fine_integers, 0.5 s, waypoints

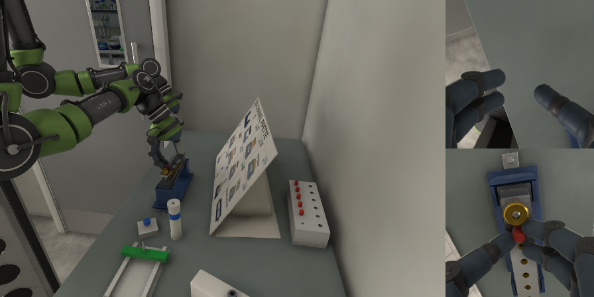R 324 -144 130, -2 3 -100, -67 74 4, 5, tips 0 -13 145, 12 11 146, -12 9 146. L 465 109 119, 11 13 -99, 37 -93 -8, 26, tips 0 22 145, 12 -21 147, -12 -21 147. Base. Camera 68 -754 533, 53 70 -47, 80 -60 2
32430,-14365,13018,11303,-29182,-584,510,0,-1254,14547,1152,1064,14588,-1151,869,14570,46463,10925,11941,-29777,-5670,-1946,2618,0,2197,14507,1151,-2141,14686,-1152,-2121,14673,0,0,0

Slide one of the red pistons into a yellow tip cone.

32442,-14341,12953,11305,-29182,-583,777,0,-1451,14546,1152,1273,14592,-1152,1069,14570,46448,10922,11948,-29777,-5671,-1953,2604,0,2179,14511,1151,-2129,14698,-1152,-2176,14691,-8,10,0
